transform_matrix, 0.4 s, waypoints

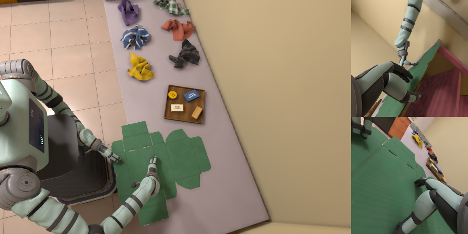R 489 -213 -3, 1 1 -100, 40 92 2, 81, tips 13 -32 88, 18 110 90, 3 113 89. L 315 -111 8, 44 -39 -81, -60 54 -59, 36, tips 13 -15 104, 18 -64 105, 4 -63 105. Base. Camera 446 -418 1180, 19 37 -91, 96 -25 10
right matrix: -0.918 0.397 0.009 0.489 0.397 0.918 0.014 -0.213 -0.003 0.016 -1.000 -0.003; gripper: 0.081; thumb: 0.013 -0.032 0.088; index: 0.018 0.110 0.090; middle: 0.003 0.113 0.089
left matrix: -0.667 -0.602 0.440 0.315 -0.745 0.538 -0.394 -0.111 0.001 -0.591 -0.807 0.008; gripper: 0.036; thumb: 0.013 -0.015 0.104; index: 0.018 -0.064 0.105; middle: 0.004 -0.063 0.105
base: 0.000 0.000 0.000

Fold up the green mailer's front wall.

right matrix: -0.918 0.395 0.001 0.486 0.395 0.918 0.012 -0.214 0.004 0.011 -1.000 -0.013; thumb: 0.015 -0.030 0.090; index: 0.017 0.110 0.090; middle: 0.005 0.104 0.095
left matrix: -0.648 -0.645 0.405 0.337 -0.761 0.549 -0.344 -0.111 -0.001 -0.531 -0.847 0.052; gripper: 0.025; thumb: 0.013 -0.015 0.105
